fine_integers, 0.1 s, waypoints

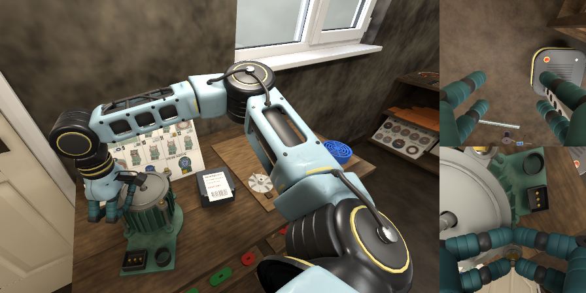R 466 -121 174, 0 -3 -100, -58 82 -2, 0, tips 19 -6 109, 19 7 109, -19 9 109, -19 -10 110. L 303 400 241, 0 0 -100, 0 -100 0, 56, tips 19 36 131, 19 -36 131, -19 -37 131, -19 36 131. Base. Head -49 37. Camera 108 -65 574, 52 -60 -61, -76 -65 0
46622,-12089,17416,9505,-29883,385,0,1854,-623,10867,1857,694,10889,-1857,945,10938,-1857,-975,10960,30257,40036,24122,31384,41,55,5626,1875,3605,13096,1857,-3642,13087,-1857,-3655,13085,-1857,3628,13096,0,0,0,-8614,6543

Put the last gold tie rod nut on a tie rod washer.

46386,-10408,17262,-4328,-30919,203,0,1854,-588,10889,1857,556,10787,-1857,589,10778,-1857,-582,10797,30343,40024,24101,31351,39,17,5618,1879,3619,13098,1857,-3658,13087,-1857,-3674,13085,-1857,3606,13095,-7,-22,-1,-8597,6542
